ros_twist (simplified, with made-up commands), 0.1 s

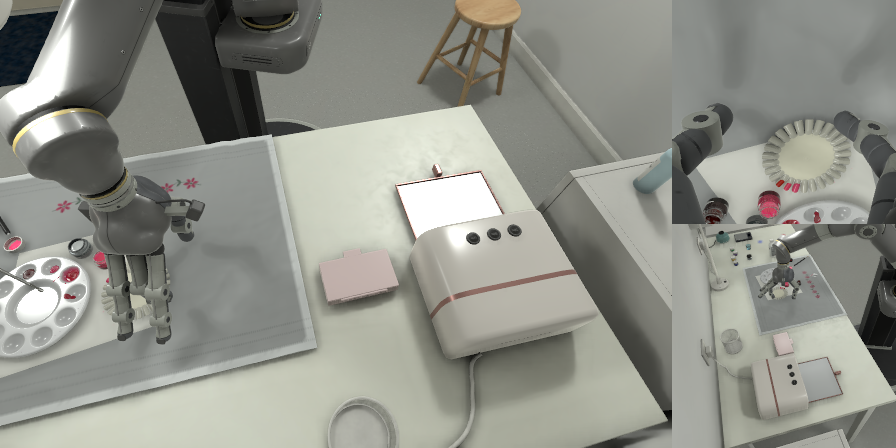R 55 -619 52, 9 -5 -99, 9 -99 6, 91, tips 0 -58 176, 30 125 157, 0 56 178, -30 122 159. Camera 353 -838 613, -7 51 -86, 99 16 2

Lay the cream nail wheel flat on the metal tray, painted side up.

twist: {linear: {x: -0.156, y: -0.115, z: -0.005}, angular: {x: 0.07, y: 0.15, z: 0.43}}
gripper: {position: 0.092}
thumb: {thumb_x: 0.000, thumb_y: 0.000, thumb_z: 0.000}
index: {index_x: 0.000, index_y: 0.000, index_z: 0.000}
middle: {middle_x: 0.000, middle_y: 0.000, middle_z: 0.000}
ring: {ring_x: 0.000, ring_y: 0.000, ring_z: 0.000}
